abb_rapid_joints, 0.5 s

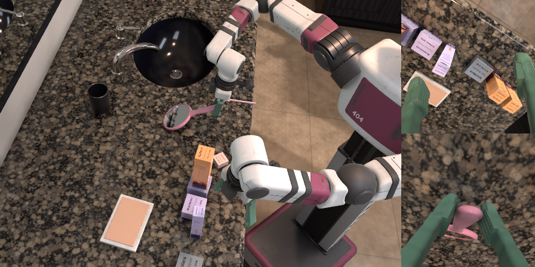R joints -22 88 114 -105 69 -115, 268 -420 119, 8 -8 -99, 71 71 0, 26. L joints 88 -7 31 -164 112 -149, 522 -71 279, 0 0 -100, 0 100 0, 100. Torso joints 877. Camera 902 185 1148, -41 -43 -80, -79 61 7
T_ROB_R: MoveAbsJ [-21.7,87.9,113.6,-105.4,68.8,-114.8], vmax, fine, tool0;
T_ROB_R: g_MoveTo 25.6;
T_ROB_L: MoveAbsJ [88.2,-6.7,31.4,-163.7,111.8,-149.0], vmax, fine, tool0;
T_ROB_L: g_MoveTo 100.0;
Set_torso [876.9];

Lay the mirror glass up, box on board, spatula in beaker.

T_ROB_R: MoveAbsJ [-19.6,64.0,109.1,-120.9,79.4,-123.3], vmax, fine, tool0;
T_ROB_R: g_MoveTo 17.9;
